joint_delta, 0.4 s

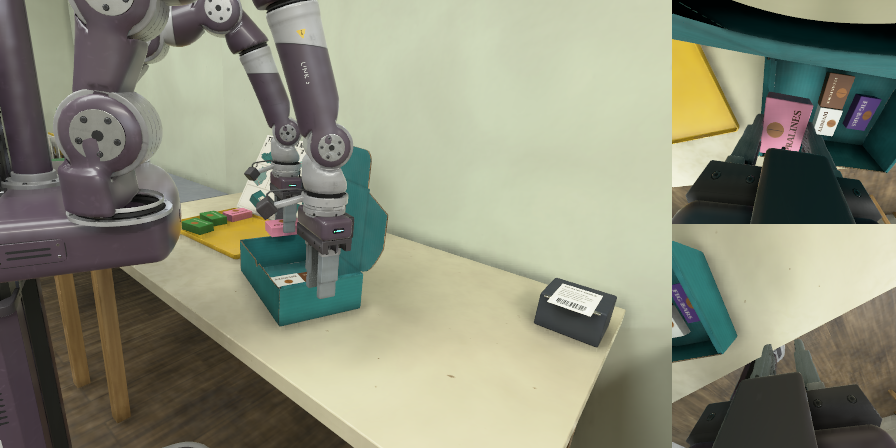R joints 17 10 38 115 0 18 -17, 330 -272 151, 0 0 -100, 0 -100 0, 30. L joints -15 27 29 100 -2 24 15, 410 97 128, 0 1 -100, -3 -100 -1, 54. Torso joints 740. Base. Camera 64 -799 451, 46 83 -32, 88 -46 5

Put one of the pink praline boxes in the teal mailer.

R501501500500503500496500 L459512493482513512550490 B500500500
